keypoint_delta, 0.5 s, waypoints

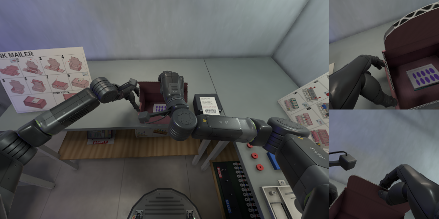R -9 358 415, -23 59 77, 3 -79 61, 0, tips 15 39 124, 23 52 126, 7 52 125, -10 40 60, -21 40 54. L -128 518 457, 38 92 -1, 5 -3 -100, 87, tips 15 4 124, 24 -97 125, 7 -98 125, -10 -40 66, -21 -39 59. Base. Head 0 50. Camera 1384, 0 79 62, 100 0 0

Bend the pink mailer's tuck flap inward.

R500562473502412550501396536t501513495i498490496m499493496r500502497l500502497 L501511496497504519499500487t492486500i499503501m500501500r500500500l500500500 B500500500 E499500
